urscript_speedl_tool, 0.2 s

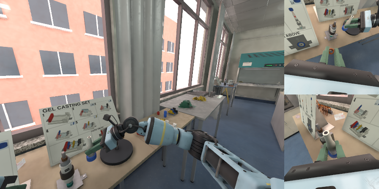R -228 337 375, -86 46 -20, -23 -1 97, 24. L -260 234 147, -14 75 65, 98 1 21, 18. Base. Camera 1331, 0 23 97, 100 0 0

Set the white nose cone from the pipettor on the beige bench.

speedl(in_tool([-0.200, 0.013, 0.068, -0.02, 0.00, 0.01]), a=5) # right
rq_move(255) # right
speedl(in_tool([0.000, 0.000, 0.000, 0.00, 0.00, 0.00]), a=5) # left
rq_move(255) # left
set_base([0.000, 0.000, 0.00])
